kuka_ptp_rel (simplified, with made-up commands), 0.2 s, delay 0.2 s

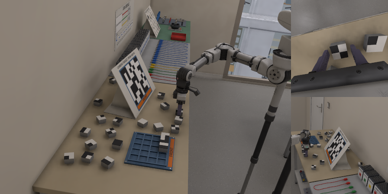R joints 57 92 -100 104 90 -80 -122, 731 -48 31, 0 0 -100, 19 98 0, 60. Torso joints 680. Base. Camera 1043 1295 818, -7 -88 -47, -100 4 7

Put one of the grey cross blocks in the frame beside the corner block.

PTP_REL {A1 -0.03, A2 -0.03, A3 0.01, A4 -0.08, A5 0.02, A6 -0.06, A7 -0.08}
GRIP(29.6)
